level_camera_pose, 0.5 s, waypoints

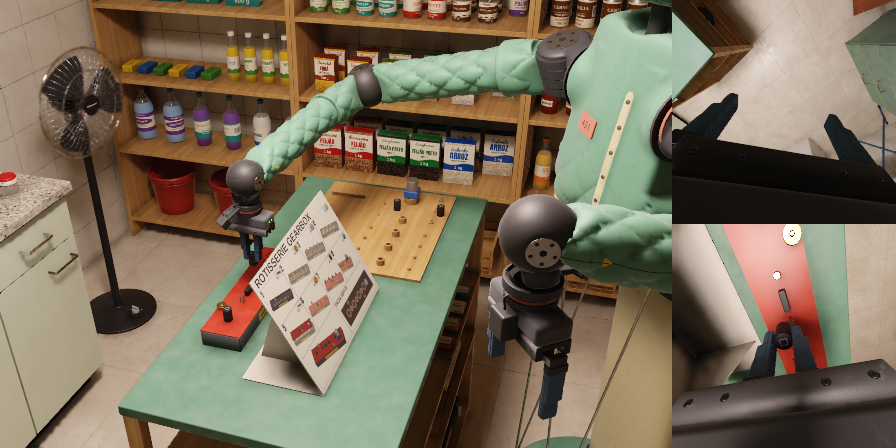R -228 990 1566, 0 100 1, -92 0 39, 21. L 215 650 729, 0 100 0, 33 0 -94, 110. Base. Camera 1135, -1 50 86, 100 3 0
R443748642500600501408500539021 L554662432500600500533500406110 B500500500

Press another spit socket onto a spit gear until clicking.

R436752627500600500408500539000 B500500501
